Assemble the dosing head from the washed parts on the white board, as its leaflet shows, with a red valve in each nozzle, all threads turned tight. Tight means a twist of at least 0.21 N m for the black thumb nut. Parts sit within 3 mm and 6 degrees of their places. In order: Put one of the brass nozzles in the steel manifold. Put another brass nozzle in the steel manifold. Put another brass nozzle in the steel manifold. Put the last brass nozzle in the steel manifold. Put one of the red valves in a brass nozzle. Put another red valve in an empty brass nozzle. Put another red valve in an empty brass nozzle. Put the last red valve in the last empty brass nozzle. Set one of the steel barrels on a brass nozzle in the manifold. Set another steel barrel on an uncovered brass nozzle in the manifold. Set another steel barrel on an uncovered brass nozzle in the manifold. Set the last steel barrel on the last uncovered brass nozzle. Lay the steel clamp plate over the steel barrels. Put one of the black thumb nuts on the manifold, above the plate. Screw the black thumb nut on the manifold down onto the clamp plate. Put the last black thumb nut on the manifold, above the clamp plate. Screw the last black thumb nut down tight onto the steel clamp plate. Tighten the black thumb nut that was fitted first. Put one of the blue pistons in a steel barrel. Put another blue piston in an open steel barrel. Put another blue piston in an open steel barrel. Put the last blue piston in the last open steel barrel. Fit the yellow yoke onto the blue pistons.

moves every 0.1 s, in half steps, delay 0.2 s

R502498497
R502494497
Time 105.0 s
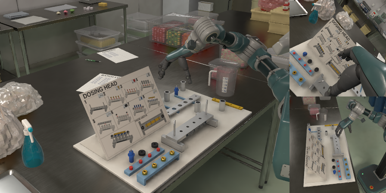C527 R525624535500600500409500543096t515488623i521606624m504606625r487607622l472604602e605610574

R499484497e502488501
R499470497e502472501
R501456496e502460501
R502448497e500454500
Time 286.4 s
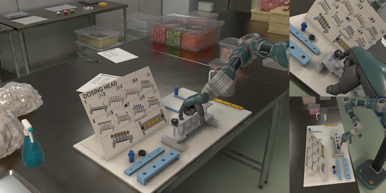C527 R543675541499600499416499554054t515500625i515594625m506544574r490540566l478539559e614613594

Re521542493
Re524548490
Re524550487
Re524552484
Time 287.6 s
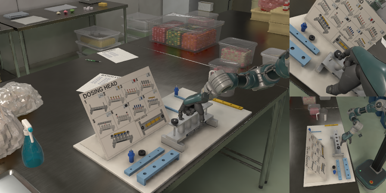C527 R543675541499600499416500554054t515500625i515594625m506544574r490540566l478539559e625647582

Re518566436
R501500499e511542457
Re505516483
hold
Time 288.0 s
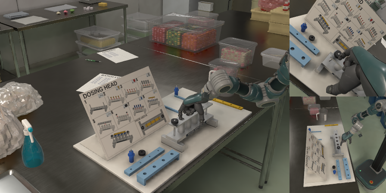C527 R543675540499600499416499554054t515500625i515594625m506544574r490540566l478539559e629661569

hold
hold
R486504489500492500500t500503500i500495499
R470512479500484500500t500506497i500489490
R459518474500474500500t500510491i501486484
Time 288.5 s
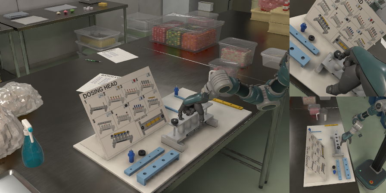C527 R543675541499600499416499554054t515500625i515594625m506544574r490540566l478539559e629663567

R457520472500466500500t500512484i501489485
R459520474501462501500t501510485i501497492
R460520475500462503500t500504491i500498497
R463518478499460501500t500500499i500501500
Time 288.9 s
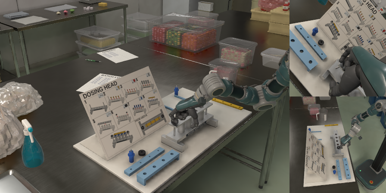C527 R535679536500600499407500536032t515513613i516577609m506544574r490540566l478539559e625663566

R464516479500460500500t500503500i500497499m500500499r500500499l501500499
R464516482500460500500t500501500i500499500m500500501r500500501l501500500
R466516483499462501500t500503499i500497499m500500499r500500499
R464516488499462501500t501504499i501495499m500500497r500500497l500500498
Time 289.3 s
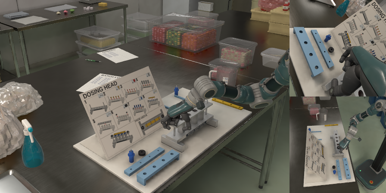C527 R527683532500600500400500509028t516516608i516576608m506544573r490540565l479539559e621661568

R466516489500460503500t500498500i500501500m500500501r500500501l500500501
R465516491501460501500t500499499m500500502r500500501l500500501
R466516492500460500500
R465516493500462500500
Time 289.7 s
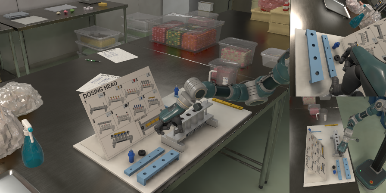C527 R519687530499600499402499481026t516518607i517574607m506543573r490540565l479539559e616658569

R466516498500462500500
R465516499499462501500
R465516502499460501500
R463516503500460500500
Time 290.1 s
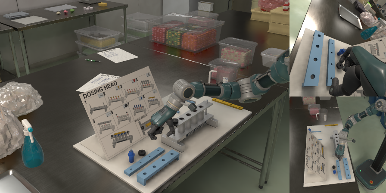C527 R512690529500600499411500455028t516517607i516576607m506544575r490540566l479539560e609656570

R462516505500462500500
R460516506501462501500
R460518506501460501500
R459520508501460501500
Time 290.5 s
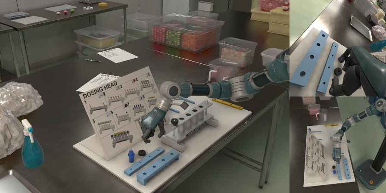C527 R504694530501600499426500433028t516517607i516576607m506544575r490540566l479539560e600653568

R459526508500462500500
R459534508500462500500
R463542506501464501500
R476542505501474501500
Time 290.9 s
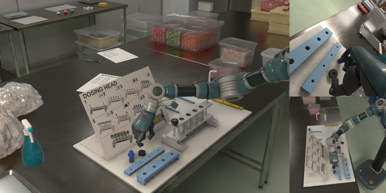C527 R495699532501600499447500415028t516517607i516576607m506544575r490540566l479539560e588649562

R490538502501486501500
R500524500
hold
hold
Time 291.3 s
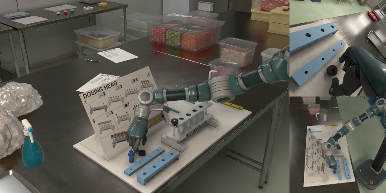C527 R491707533501600499462500408028t516517607i516576607m506544575r490540566l479539560e577646554

hold
R503512497
R506526494
R504530493
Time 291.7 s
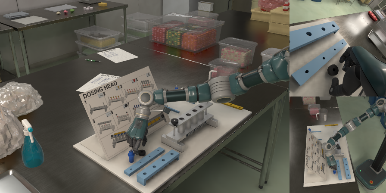C527 R491708533500600499462500408028t516517607i516576607m506544575r490540566l479539560e577646553

R503522494
hold
hold
R501500499
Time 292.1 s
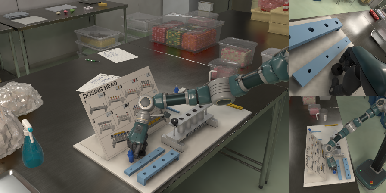C527 R491714532501600499462500408028t516517607i516576607m506544575r490540566l479539560e576647551

hold
R501498499
hold
hold
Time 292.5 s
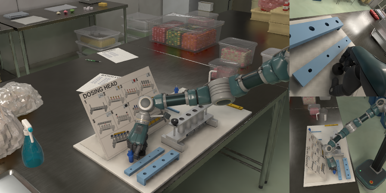C527 R491714533501600500461500408028t516517607i516576607m506544575r490540566l479539560e576648551

hold
R504496499
hold
hold
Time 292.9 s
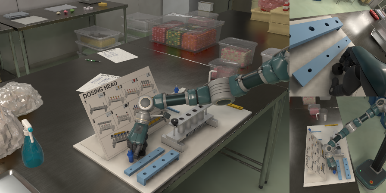C527 R491714533501600500461500408028t516517607i516576607m506544575r490540566l479539560e576647551

hold
Rt500503500i500497500
Rt501505500i501495500
hold
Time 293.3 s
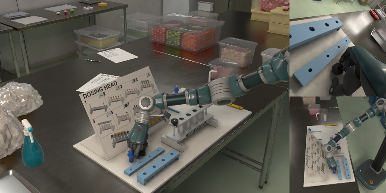C527 R491714533501600500461500408028t516517607i516576607m506544575r490540566l479539560e577648551

Rt501503500i501495500
Rt500502500i500495500
Ri500495500
Rt500502500i500495500
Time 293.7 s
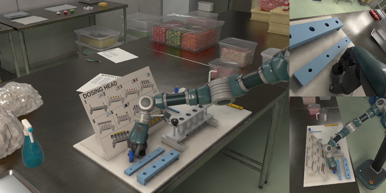C527 R491714533501600500461500408019t517522607i517570607m506544575r490540566l479539560e577648551

Rt501503500i501495500
Rt500501500i500499500
Rt500501499i500498499m500500499
Rt500504498i501496498m500500497r500500498l500500498
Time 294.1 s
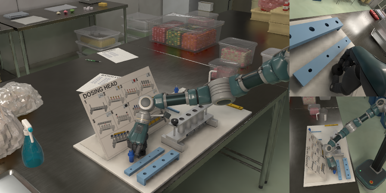C527 R491713533501600500461500408016t517524607i518566608m506544574r490540566l479539560e577648551

Rt500506498i501494497r500500497l501500497
R501496499m500500497
R501486499t500506498i501493497m500500497r500500497l501501497
R501470499500502500500m500500497r500500497
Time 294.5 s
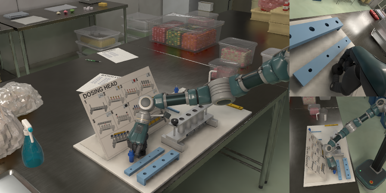C527 R491714533501600500461500408014t517525606i518566608m506544572r490540564l479539557e577648551

R506450500500504500500m500500497l500500498
R513434507500510500500m500500497r500500497l500500498
R527426526500520500500
R542428546500532500500m500500497r500501497l500501498e565496571
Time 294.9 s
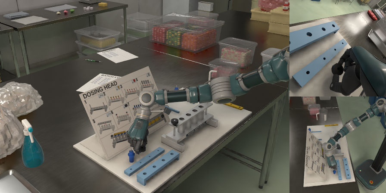C527 R492707533501600500460500408014t517526607i517566608m506544568r490540561l479540555e578647554

R550442557500536500500
R553456560500538500500m500500497l500501498
R552470559499538499500
R549474559499538499500m500501498r500501499l500501499
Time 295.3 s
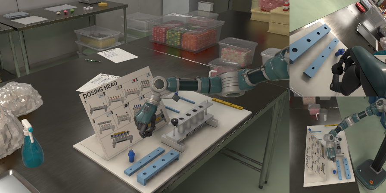C527 R500694543500600500441500419014t517526607i517566608m506544565r490541558l479540552e591647567

R547480557500538500500
R549482556501538499500
R550484552501538499500r499501499
R550482549500538500500
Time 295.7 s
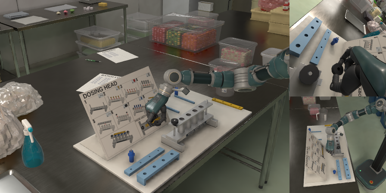C527 R509689555500600499421500438014t517526607i517566608m506545563r490541557l478542551e606646577

R549484547500538500500
R550484546500538500500
R550484543500538500500
R553484543501538499500
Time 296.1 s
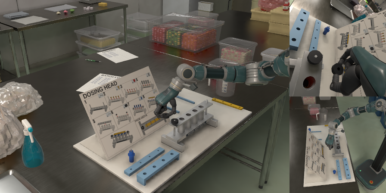C527 R519686566500600499408500462015t517526607i517566608m506545562r490542556l478542551e621642584

R554484542500538497500
R556484540499538499500
R559484540500538500500
R560484539501538499500
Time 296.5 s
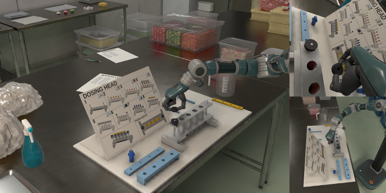C527 R530682576500600499401500488015t517526607i517566608m506545562r490542556l478542551e634636589

R563482539501538499500
R564482537500538500500e548396522
R557486530500532500500e526358525
R546490519499524499500e486320520
